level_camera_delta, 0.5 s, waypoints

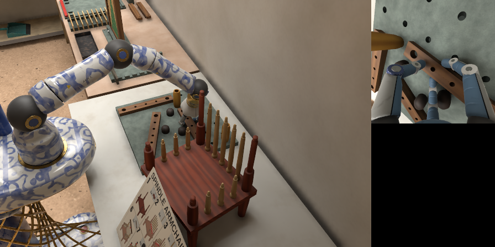R 3 1019 1130, -15 92 37, 34 40 -85, 40, tips 0 -26 146, 25 14 147, -26 14 147. Base. Camera 1064, 0 68 73, 100 1 0

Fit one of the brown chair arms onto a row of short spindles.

R500498500500500500479t500506497i489495495m511494495 B500500500
